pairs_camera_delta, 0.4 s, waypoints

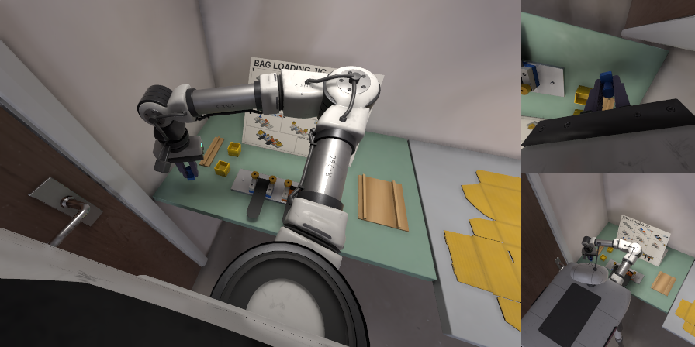R -208 -3 569, -1 60 80, -99 12 -11, 19. Base. Camera 1371, 0 -59 -81

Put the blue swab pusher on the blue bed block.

position x=+115 y=+3 z=-2 rotation rx=+0.1 ry=-20.4 rz=-28.0 grip=-19 | base forward=+0 left=+0 turn_left=+0.0
